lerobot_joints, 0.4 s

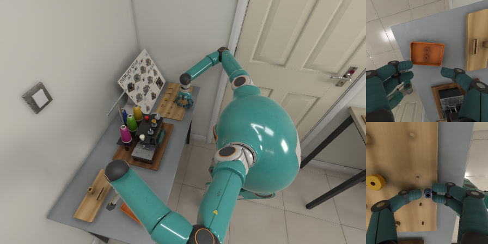R joints 85 88 -69 123 84 -74 -127, 426 -297 11, 0 0 -100, -100 -7 0, 18, tips 0 -18 129, 12 17 131, -12 17 131. L joints 86 111 -54 112 -73 86 15, 422 433 170, 1 1 -100, 98 -21 0, 50, tips 0 34 131, 12 -33 132, -12 -33 132. Torso joints 367. Base. Camera 179 618 918, 17 -64 -75, -95 -30 4
{"right_j1.pos": 84.6, "right_j2.pos": 87.8, "right_j3.pos": -69.3, "right_j4.pos": 122.6, "right_j5.pos": 83.9, "right_j6.pos": -74.2, "right_j7.pos": -126.7, "right_grip.pos": 14, "right_thumb_x.pos": 0.0, "right_thumb_y.pos": -18.1, "right_thumb_z.pos": 129.2, "right_index_x.pos": 11.5, "right_index_y.pos": 17.0, "right_index_z.pos": 130.7, "right_middle_x.pos": -11.5, "right_middle_y.pos": 16.8, "right_middle_z.pos": 130.8, "left_j1.pos": 85.7, "left_j2.pos": 111.3, "left_j3.pos": -54.4, "left_j4.pos": 112.4, "left_j5.pos": -73.3, "left_j6.pos": 86.1, "left_j7.pos": 14.6, "left_grip.pos": 39, "left_thumb_x.pos": 0.0, "left_thumb_y.pos": 33.9, "left_thumb_z.pos": 130.6, "left_index_x.pos": 11.5, "left_index_y.pos": -32.9, "left_index_z.pos": 131.6, "left_middle_x.pos": -11.5, "left_middle_y.pos": -32.7, "left_middle_z.pos": 132.0, "t1.pos": 366.5, "forward.pos": 0.0, "left.pos": 0.0, "turn_left.pos": 0.0}

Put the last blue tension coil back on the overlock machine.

{"right_j1.pos": 84.6, "right_j2.pos": 87.8, "right_j3.pos": -69.3, "right_j4.pos": 122.6, "right_j5.pos": 83.9, "right_j6.pos": -74.2, "right_j7.pos": -126.7, "right_grip.pos": 4, "right_thumb_x.pos": 0.0, "right_thumb_y.pos": -11.2, "right_thumb_z.pos": 129.3, "right_index_x.pos": 11.5, "right_index_y.pos": 10.3, "right_index_z.pos": 130.7, "right_middle_x.pos": -11.5, "right_middle_y.pos": 10.1, "right_middle_z.pos": 130.8, "left_j1.pos": 85.7, "left_j2.pos": 111.3, "left_j3.pos": -54.4, "left_j4.pos": 112.4, "left_j5.pos": -73.3, "left_j6.pos": 86.1, "left_j7.pos": 14.6, "left_grip.pos": 39, "left_thumb_x.pos": 0.0, "left_thumb_y.pos": 33.8, "left_thumb_z.pos": 130.6, "left_index_x.pos": 11.5, "left_index_y.pos": -32.9, "left_index_z.pos": 131.3, "left_middle_x.pos": -11.5, "left_middle_y.pos": -32.4, "left_middle_z.pos": 131.3, "t1.pos": 366.5, "forward.pos": 0.0, "left.pos": 0.0, "turn_left.pos": 0.0}
